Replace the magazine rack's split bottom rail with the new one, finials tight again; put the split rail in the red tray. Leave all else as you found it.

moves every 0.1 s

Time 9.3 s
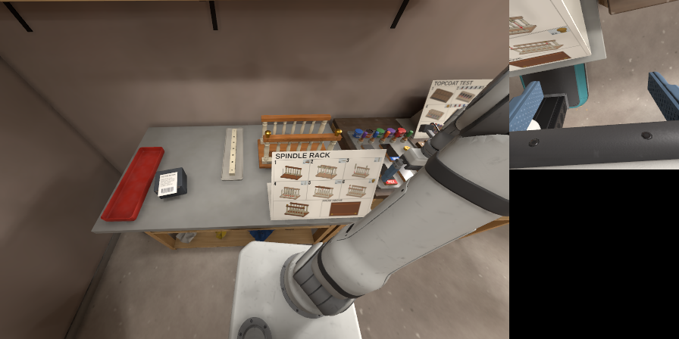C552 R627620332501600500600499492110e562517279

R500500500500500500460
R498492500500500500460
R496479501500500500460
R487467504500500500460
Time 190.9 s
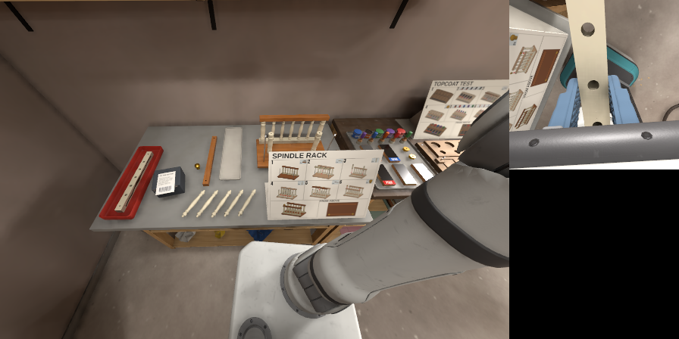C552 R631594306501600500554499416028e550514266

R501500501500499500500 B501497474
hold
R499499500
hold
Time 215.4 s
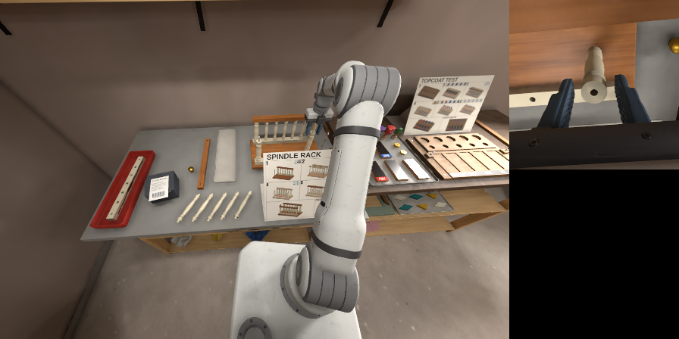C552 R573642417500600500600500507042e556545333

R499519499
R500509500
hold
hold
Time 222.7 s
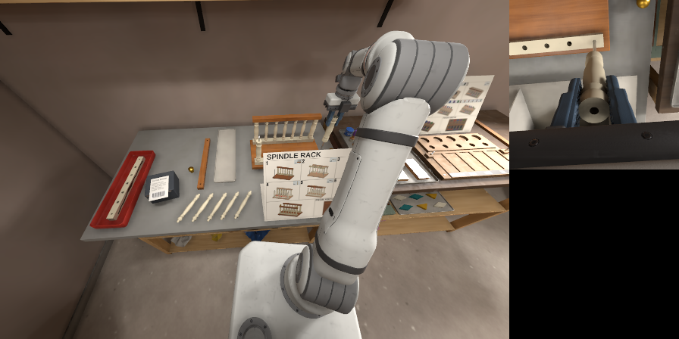C552 R584616400500600500600500507025e557530315

R500548500
R500547500
R500541500
R500532500
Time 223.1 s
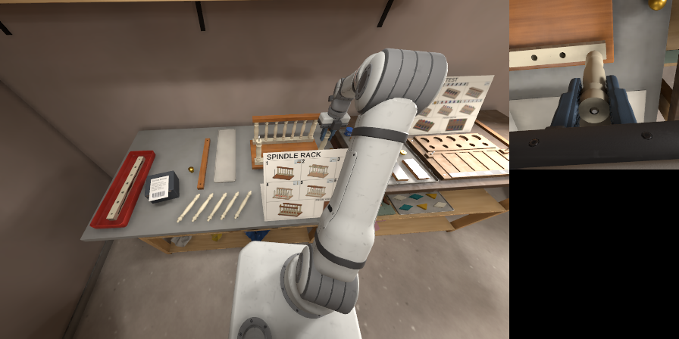C552 R584636400500600499600500507025e559535321

R499520500
R499510500
R500503500
hold
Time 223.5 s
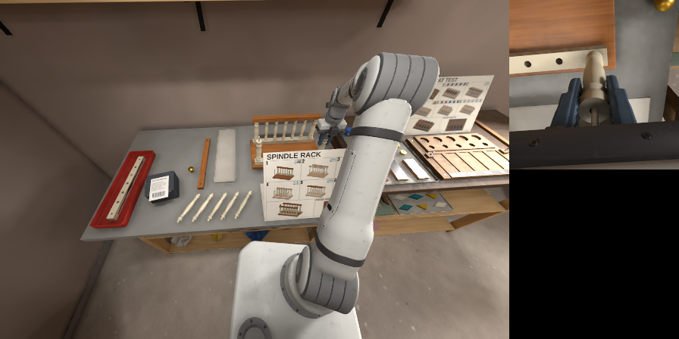C552 R584642401500600500600500507025e559537323

hold
hold
hold
R500500500
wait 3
R500500500500500500517
hold
hold
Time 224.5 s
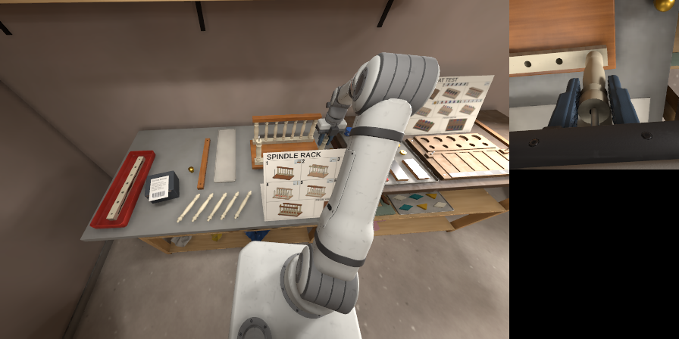C552 R584642400500600500600500507033e559537323

hold
hold
hold
R500496500
R500487500
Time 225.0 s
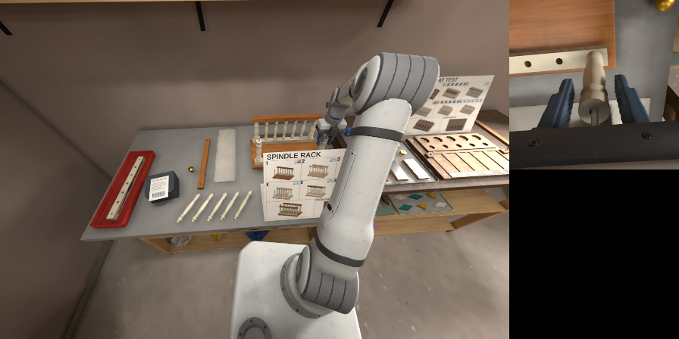C552 R584642400500600500600500507042e559537323

R500476500
R500465499
R500459499
R500458500
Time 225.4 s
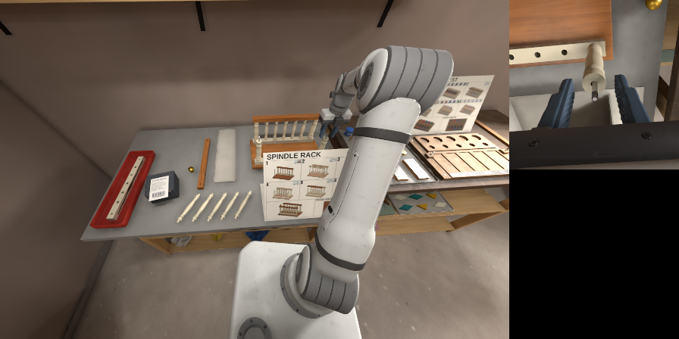C552 R584628400500600500600500507042e558533318

R497461497500500500488
R491464491
R482466481499498500500
R471470469498495500500
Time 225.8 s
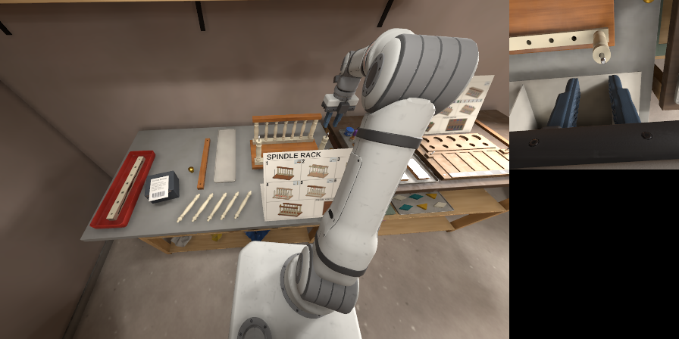C552 R579611396500600500600500508030e554527310

R464475461496490500500
R461479456493482499500
R460483455491475497500
R460487455490470496500
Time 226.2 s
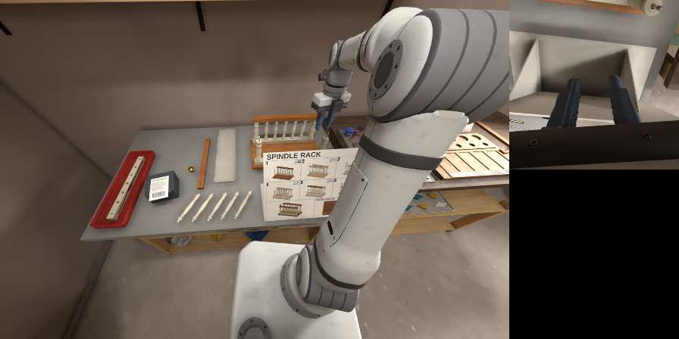C552 R563602378504600492595499533030e546519294

R460489455489468495500
R459492456489467494500
R458495457490467493500
R458498459492467491500
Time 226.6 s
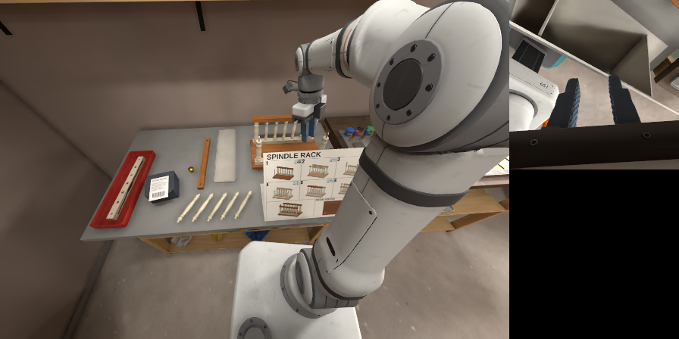C552 R545598359520596482568499573030e540515280

R457502461493467491500
R456506464494467490500
R455510466495468489500
R455515469497468489500
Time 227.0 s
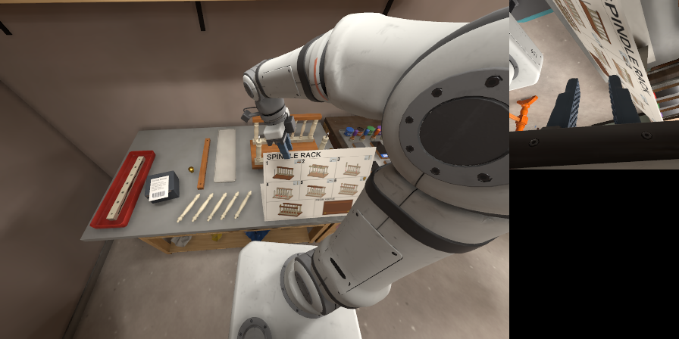C552 R528600345540591488531499595030e537514270

R455520473498467489500
R455526476499467489500
R455531480501467489500
R457537484503467490500
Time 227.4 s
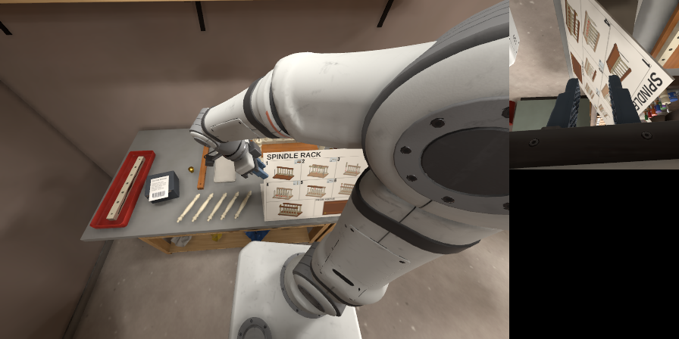C552 R506611332557581515476499597030e532514270

R461542487504468490500
R464547490505468490500
R468551493506467491500
R473555496507468493500
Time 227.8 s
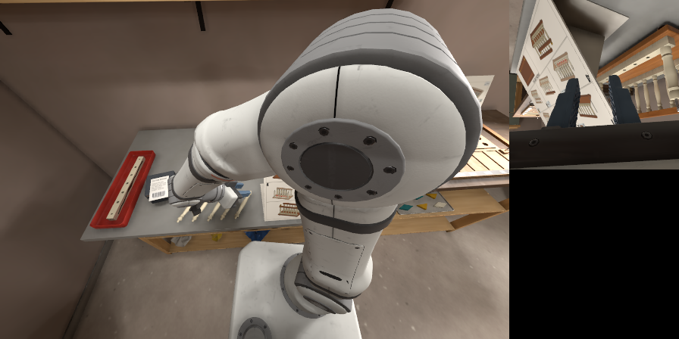C552 R490630328554569548433500574030e514518274

R478557497507471494500
R482558498506476496500
R488553499504483498500
R494542499502491499500
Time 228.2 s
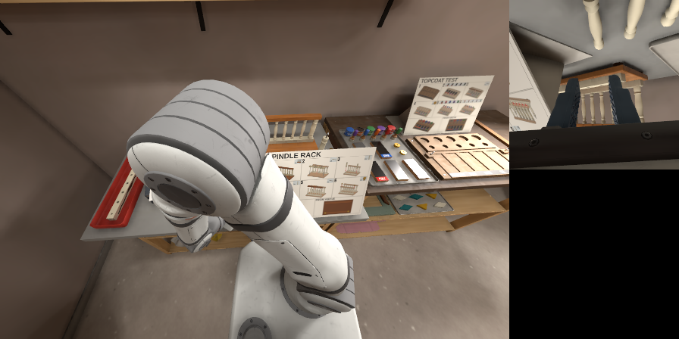C552 R483654327537560571411500547030e488530277

R498529500
R499514500
hold
hold
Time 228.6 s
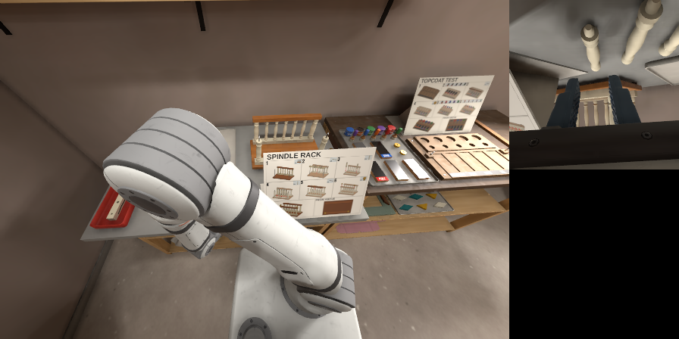C552 R482662327535559572410500544030e480536279

hold
R501511500
R501522500
R500527500500499500500
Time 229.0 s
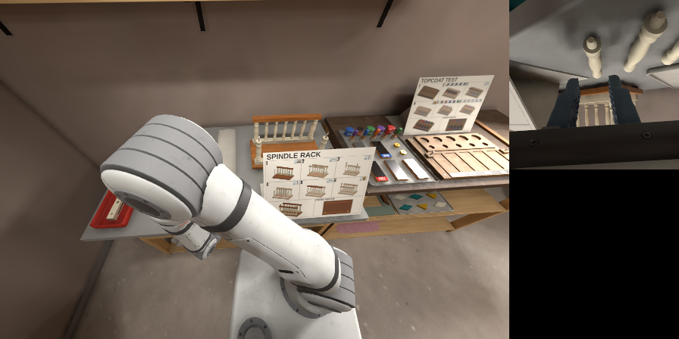C552 R482667327535560572410500544030e475540280

R500524499
R500516499
R500508500
hold
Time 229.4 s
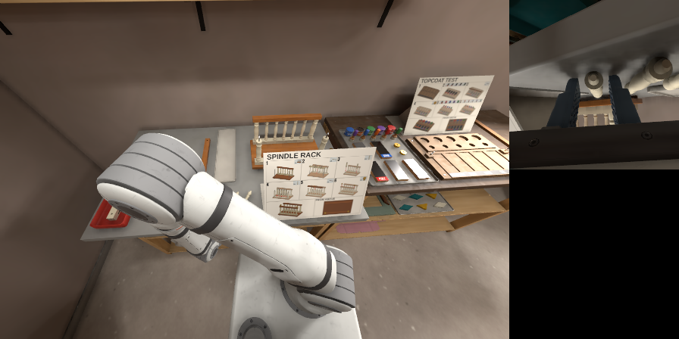C552 R482675326535559573410499543030e469547281

hold
R500500500499500500470
hold
hold
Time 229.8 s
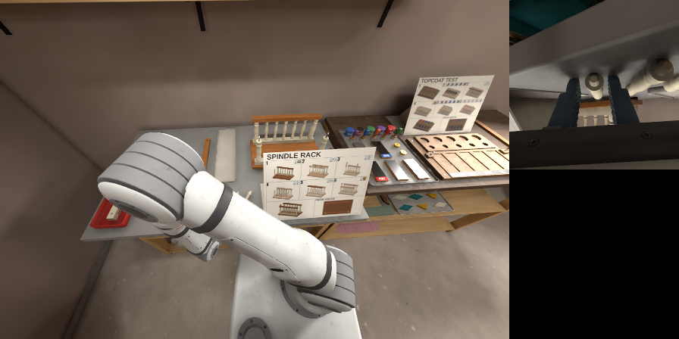C552 R482675326535560572410500543024e469547282

hold
hold
hold
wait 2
R500488500
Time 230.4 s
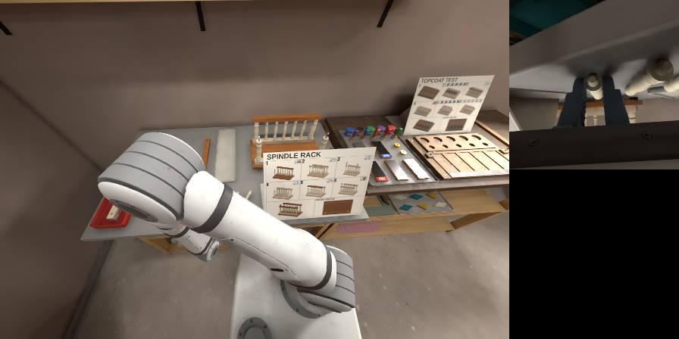C552 R482675326535560572410500543016e469546282

R500474501
R497462508
R494456517
R493455528499502501500
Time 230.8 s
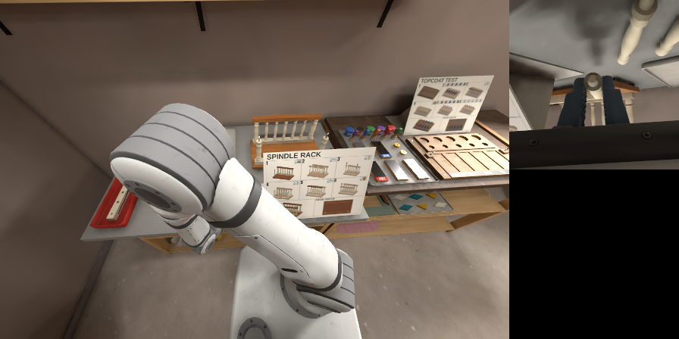C552 R481660330534560572410500543016e483534280

R494457535497504502500
R497460538490511506500
R501463538484518510500
R507465537481522515500
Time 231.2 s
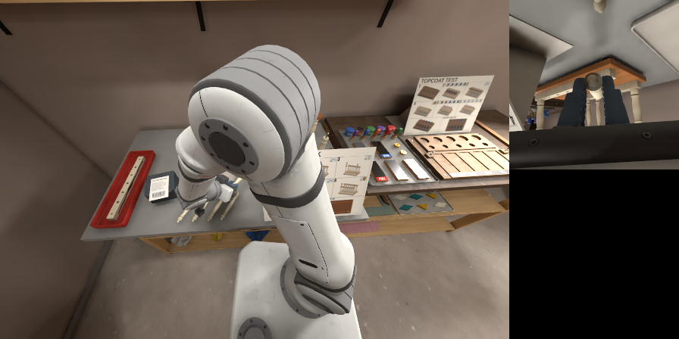C552 R480642346539573556418499558016e504524285

R512467534480524518500
R517467532481524520500
R520469532482524522500
R524471531484525524500
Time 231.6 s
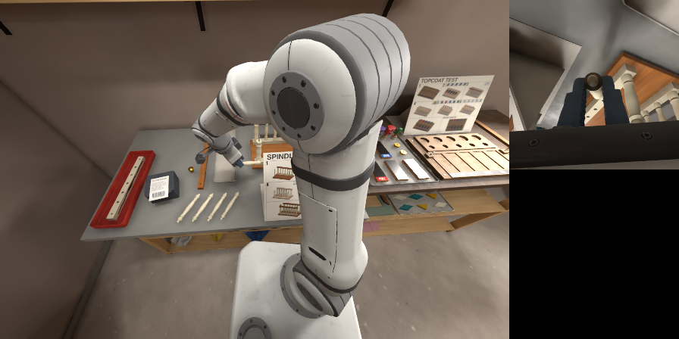C552 R487627361527595518445499584016e519520289

R527473531487525525500
R530475531490525526500
R532478532492525527500
R534483533495525528500
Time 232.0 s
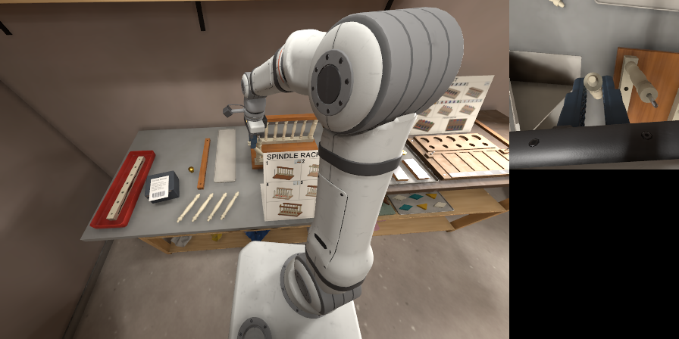C552 R500616375490599498480500598016e531520295

R535488535497525528500
R534498536500524527500
R532509535502523525500
R524523528503518520500
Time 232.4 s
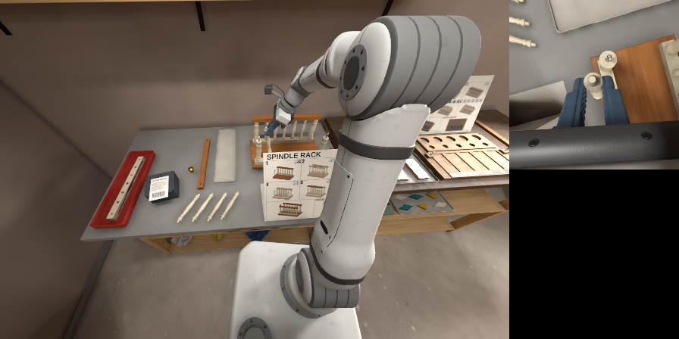C552 R516615390452587507516501599016e542522302

R516533519503512513500
R507534509502506506500
R501529503501502502500
R499516500
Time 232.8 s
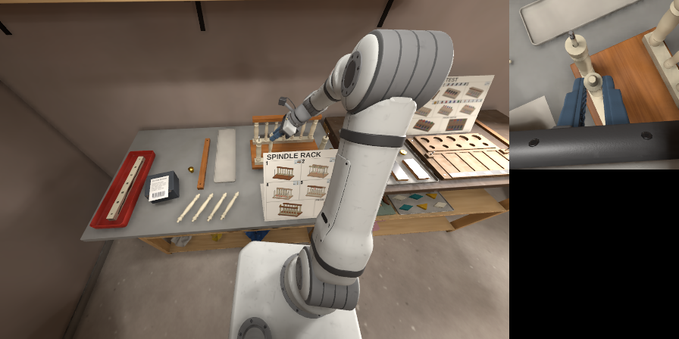C552 R520629396442580516527500596016e546527311

hold
R500500499
hold
hold
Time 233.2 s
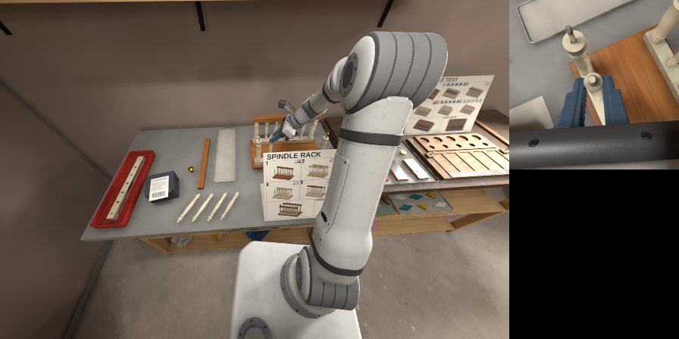C552 R520631396442580516527500596016e546527312

R500502499500501500500
R500504499
R500505500
R500506500
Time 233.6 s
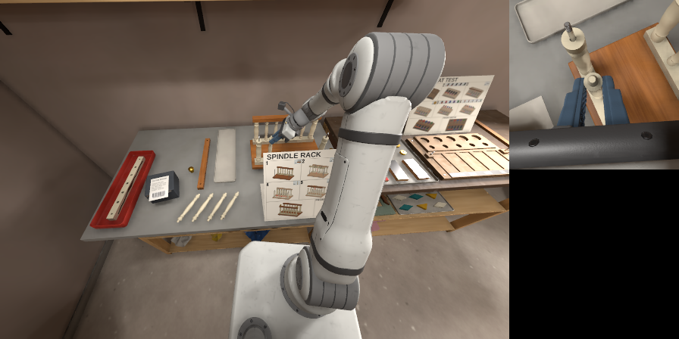C552 R520632396442580517528500596016e546528313

R500506500
R500505500
R500505500
R500505500
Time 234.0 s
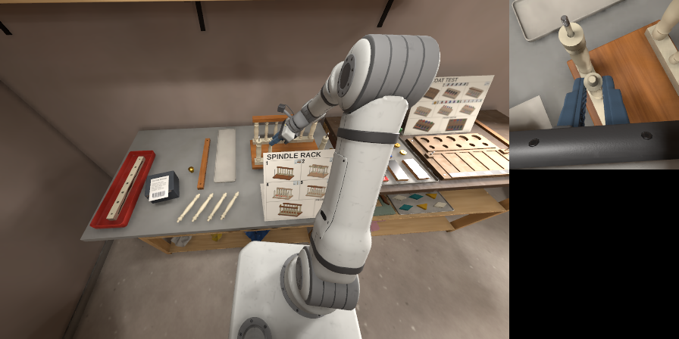C552 R520635396442580517528500596016e546528314

R500505499
hold
R500500500
hold
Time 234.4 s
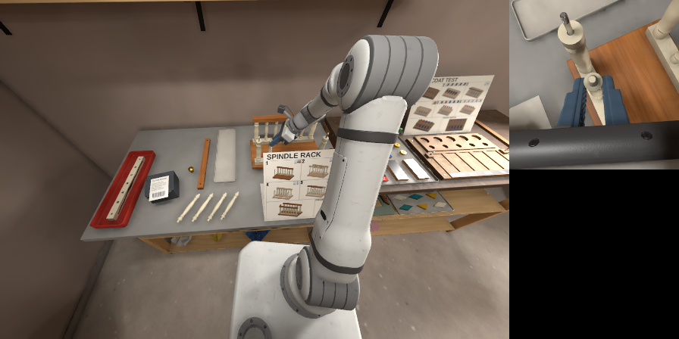C552 R520636396442580517528500596016e546529315

hold
hold
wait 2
R500500500500500500514
hold
